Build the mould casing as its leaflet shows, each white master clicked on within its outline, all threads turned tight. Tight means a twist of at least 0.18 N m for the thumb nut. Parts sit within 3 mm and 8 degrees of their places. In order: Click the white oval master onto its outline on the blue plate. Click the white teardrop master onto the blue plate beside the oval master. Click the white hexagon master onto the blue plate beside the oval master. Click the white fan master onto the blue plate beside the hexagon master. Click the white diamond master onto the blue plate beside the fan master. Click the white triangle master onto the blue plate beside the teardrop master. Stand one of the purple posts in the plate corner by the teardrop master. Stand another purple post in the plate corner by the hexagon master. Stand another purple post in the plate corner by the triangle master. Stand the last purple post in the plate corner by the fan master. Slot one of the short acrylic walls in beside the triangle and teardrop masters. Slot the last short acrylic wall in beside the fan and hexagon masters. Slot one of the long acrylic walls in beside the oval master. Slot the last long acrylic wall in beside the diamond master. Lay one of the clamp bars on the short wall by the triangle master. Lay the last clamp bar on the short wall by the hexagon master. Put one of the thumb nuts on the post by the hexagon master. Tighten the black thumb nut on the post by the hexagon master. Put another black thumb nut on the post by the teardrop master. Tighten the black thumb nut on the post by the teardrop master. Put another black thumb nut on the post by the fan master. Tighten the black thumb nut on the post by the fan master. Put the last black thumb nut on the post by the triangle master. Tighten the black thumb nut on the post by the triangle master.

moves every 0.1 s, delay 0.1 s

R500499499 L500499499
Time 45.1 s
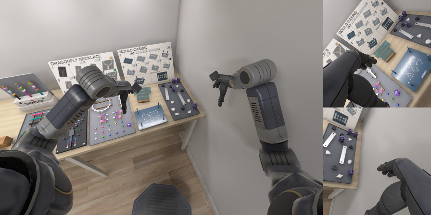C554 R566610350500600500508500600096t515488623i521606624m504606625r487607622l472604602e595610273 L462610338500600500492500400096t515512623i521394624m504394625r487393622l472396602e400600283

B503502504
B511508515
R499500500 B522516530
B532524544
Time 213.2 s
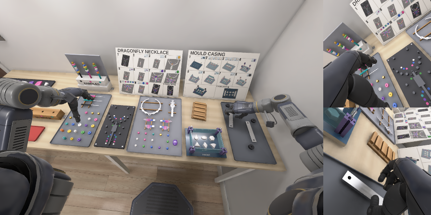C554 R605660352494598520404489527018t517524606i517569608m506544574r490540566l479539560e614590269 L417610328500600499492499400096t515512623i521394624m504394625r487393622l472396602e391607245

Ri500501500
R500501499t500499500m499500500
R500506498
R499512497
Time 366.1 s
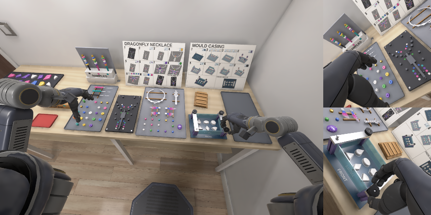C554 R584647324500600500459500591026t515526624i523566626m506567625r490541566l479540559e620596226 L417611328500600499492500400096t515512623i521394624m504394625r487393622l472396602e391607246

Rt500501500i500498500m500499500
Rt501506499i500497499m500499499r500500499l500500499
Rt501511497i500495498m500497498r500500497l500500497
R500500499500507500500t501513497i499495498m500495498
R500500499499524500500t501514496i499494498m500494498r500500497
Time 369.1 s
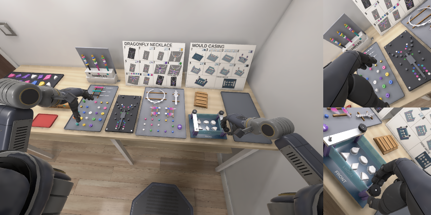C554 R584647323500600499464501593028t515525624i524568625m507568625r490540566l479539559e620595227 L417611328500600499492499400096t515512623i521394624m504394625r487393622l472396602e391607246

R500499500501457501500
R500499500501454500500
R500499499501452500500
R500499499500451501500e499491547
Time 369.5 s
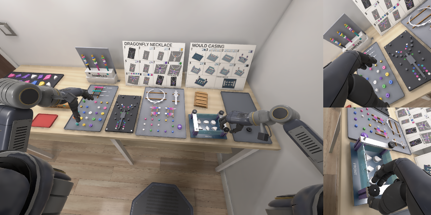C554 R584647323500600500414501551028t515525624i524568625m507568625r490540566l479539560e623591238 L417610328500600500492500400096t515512623i521394624m504394625r487393622l472396602e391607246

R500500499500451500500
R500500499501451500500e493485550
R500500499500451500500
R501500499500451499500
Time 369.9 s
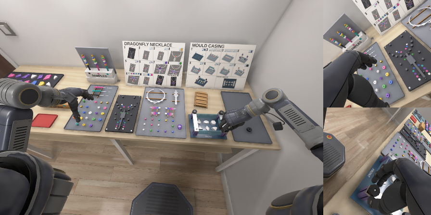C554 R584647323499600500402499479028t515525624i524568625m507568625r490540566l479539560e621587258 L417610328500600499492499400096t515512623i521394624m504394625r487393622l472396602e391607246

R500499499500456500500e486486539
R500500500500474500500
hold
R501500498500499499500
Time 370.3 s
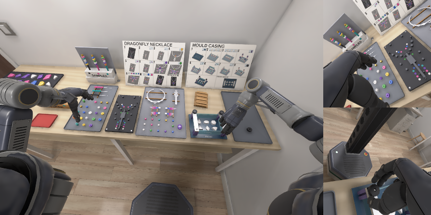C554 R585647323499600500431499427028t515525624i524568625m507568625r490540566l479539560e616581273 L417610328500600499492499400096t515512623i521394624m504394625r487393622l472396602e391607245

R501500498t500501500i500499500m500499500
Rt500505500i500495500m500495500
hold
Rt500505500i500495500m500495500
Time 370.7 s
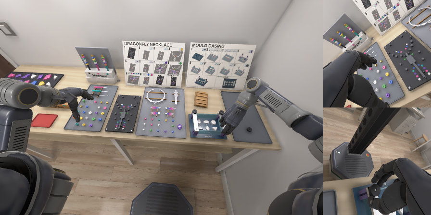C554 R585647323500600499432500427027t515526624i524568625m507568625r490540566l479539560e616581274 L417610328500600500492500400096t515512623i521394624m504394625r487393622l472396602e391607246

Rt500499500i500495500m500499500
Rt501508498i499496499m500496498r500500499
R500500499t502522492i498491496m499490495r500500497l500500498
Rt503531488i498487495m499486494
Ri498487495r500500497l501500497
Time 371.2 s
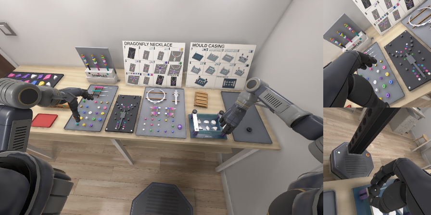C554 R585647323500600500432500427019t515529624i524563625m506564625r490540565l479539559e616581274 L417610328500600499492500400096t515512623i521394624m504394625r487393622l472396602e391607246

R499499499500512500500i498486495m499486494r500500497
R499499498501530500500t503529488m499485494r500500497l501501497
R499499498501542500500t503530488i497485495r500500497e514510464
R499499499500545501500t504531487r500500497l500500498
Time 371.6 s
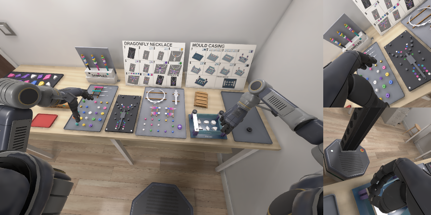C554 R585647323500600500418500443017t515531624i524562625m505563625r490540561l479539556e618583268 L417610328500600499492499400096t515512623i521394624m504394625r487393622l472396602e391607245

R499499499500545501500t504532486m500485493l500500498
R499499500500545500500i498485494r500501497l500500498e507512456
R499499500500533500500t504533486i498484494l500501498
R499499500500515500500
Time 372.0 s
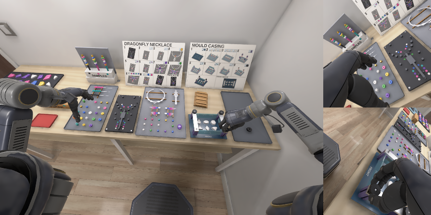C554 R584647323500600500400500508017t515531624i524562625m505563625r491540558l479540553e622589250 L417610328500600500492500400096t515512623i521394624m504394625r487393622l472396602e390607246

R499499500
Rt505533485i497485494r499501499l500501499
hold
R499499500501510500500
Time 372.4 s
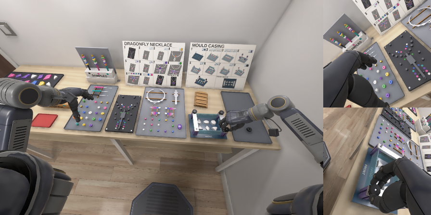C554 R584647323500600499402500521017t514531624i524561625m505563625r490541557l479541552e623590246 L417610328500600499492499400096t515512623i521394624m504394625r487393622l472396602e391607246

R499499500500525500500r500502500e500504476
R499499500500535500500
R499499500500538500500e500502469
R499499500500538500500
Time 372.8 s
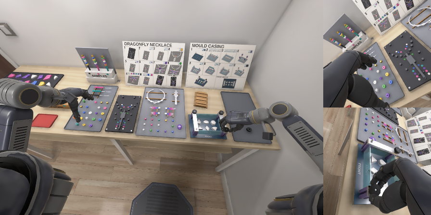C554 R584647323500600499414500551017t513531624i524561625m505563625r490543556l478542551e622592238 L417611328500600499492499400096t515512623i521394624m504394625r487393622l472396602e391607246

R499499501500538500500
R499498501501529500500t510533485m500483492
hold
hold
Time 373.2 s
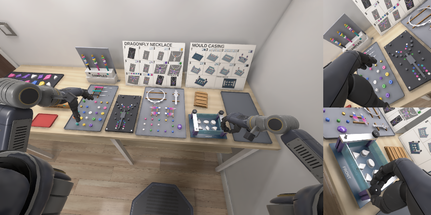C554 R584647323499600500451500587016t510531624i525560624m505563625r490543556l478542551e622592228 L417610328500600500492500400096t515512623i521394624m504394625r487393622l472396602e391607246

Rt512533485
hold
Rt513534485
R500499501500501500500
R500499500499511499500
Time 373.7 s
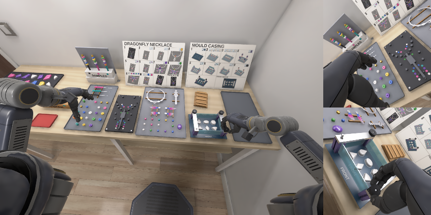C554 R584647323499600500453500588016t510530624i525560624m506563625r490543556l478542551e622592228 L417610328500600499492499400096t515512623i521394624m504394625r487393622l472396602e390607246

R500499500499526499500
R499500500500536500500t513534484m499485493
R499499500500539500500
R500499500500530499500
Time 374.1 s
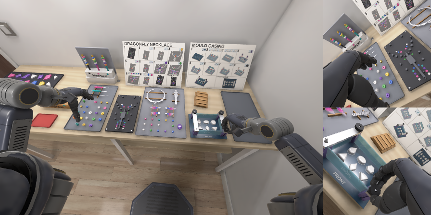C554 R584647323499600500484500599016t510530624i524560624m506562625r490543556l478542551e619597225 L417610328500600499492499400096t515512623i521394624m504394625r487393622l472396602e391607246

R501499501500515499500t515534484i496486494m500484492
hold
Rt517534484
hold
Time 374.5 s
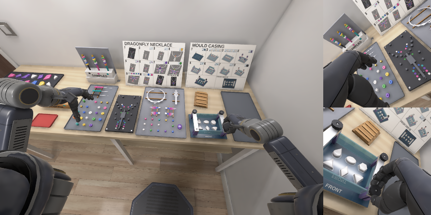C554 R584647324499600500511500599016t510530624i523560624m505563625r490543556l478542551e614604226 L417610328500600499492500400096t515512623i521394624m504394625r487393622l472396602e391607246

hold
R501499500500514499500
R501499500499525499500
R501499500499519500500t517535484i498486495
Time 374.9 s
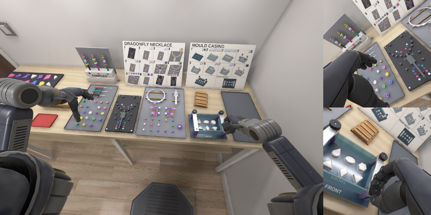C554 R584647324499600500519500598017t511530624i523560624m505563625r490543556l478542551e613606227 L417610328500600499492500400096t515512623i521394624m504394625r487393622l472396602e391607246

R501499500500508499500
R501499499
hold
Rt518535483i497486494
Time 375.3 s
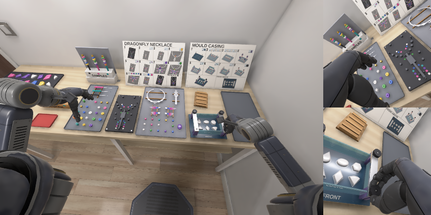C554 R584647324499600501534500594016t511530624i524559624m505563625r490543556l478542551e610611229 L417610328500600499492499400096t515512623i521394624m504394625r487393622l472396602e391607246

hold
hold
R500499499500500500500
hold
R501500496t492511496i498489496m500484493
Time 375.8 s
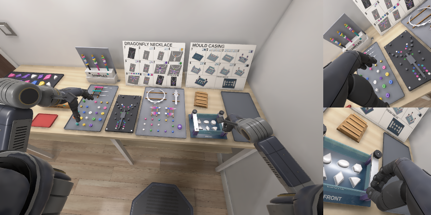C554 R584647324499600502534499594000t528551616i523556623m505561624r490543556l478542551e610611228 L417610328500600499492499400096t515512623i521394624m504394625r487393622l472396602e391607246

Ri499488496
Rt491511496
Rt492513494i498486495m501484493
Ri497485494
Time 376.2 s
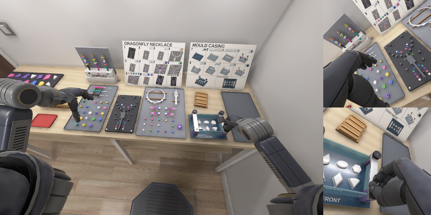C554 R584647324499600502534499594000t527552617i523557624m505559624r490543556l478542551e609611228 L417610328500600499492499400096t515512623i521394624m504394625r487393622l472396602e391607245

Rt494512493
Rt493506496i499490496m497487493r500499501l500500501
Rt492488503i501502500m498498497r500498503
Rt490471506i502514502m499510500r500499505l501498504
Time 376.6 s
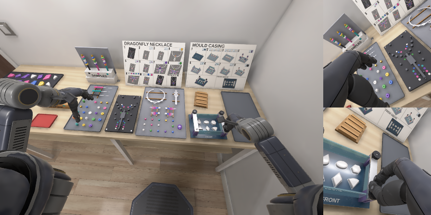C554 R584647324499600502534498594000t527552617i521557625m508559625r490543556l478542551e609611228 L417610328500600499492499400096t515512623i521394624m504394625r487393622l472396602e391607245

Rt489467507i502516502m500514501r500498508l501498507
Rt488465507m499514501
Rt488466506m499507500
Rt490469504m499501500r500500502l500500502
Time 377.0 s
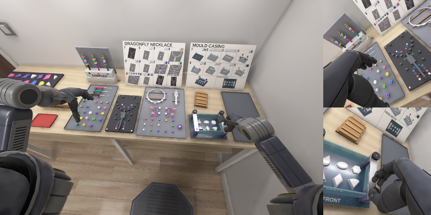C554 R584645324499600503534498594016t521540619i523571626m507569625r490541563l479539557e610611228 L417610328500600500492500400096t515512623i521394624m504394625r487393622l472396602e391607245

Rt497491501i500500499
R503495500t502506500
R507486500499498499500t504507500i500498499m500498500
R518488501499492499500t503508501
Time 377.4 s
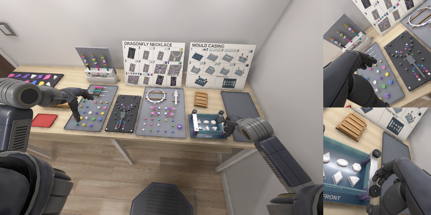C554 R584646324499600501534500594046t512513624i523573626m506573625r490540566l479539559e610610229 L417610328500600499492499400096t515512623i521394624m504394625r487393622l472396602e391607246

R531498503499486500500t502505501
R543509506500481501500t501505500i500499500
R550516508501477501500i500498500m500499500
R553519508501477500500t500502500i500499500m501500500
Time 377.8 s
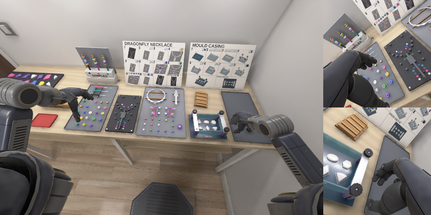C554 R597645326500600499515501599036t515521625i523572625m506571625r490540566l479539560e616602226 L417610328500600500492500400096t515512623i521394624m504394625r487393622l472396602e391607246

R553520507501477500500
R548518507501479500500
R541516506501482499500
R525510504501488499500m499500500
